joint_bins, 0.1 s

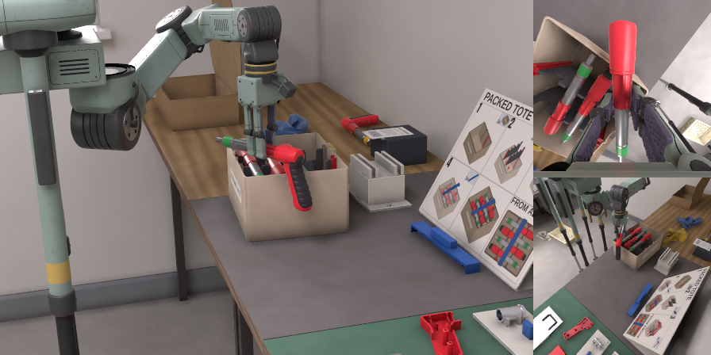R joints -57 108 64 131 59 97 -20, 527 -76 194, 0 0 -100, -86 -51 0, 27. Torso joints 618. Base. Camera 102 -1728 695, 24 92 -32, 96 -26 -4

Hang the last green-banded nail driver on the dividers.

129 128 123 114 127 139 148 0 128 128 128 128
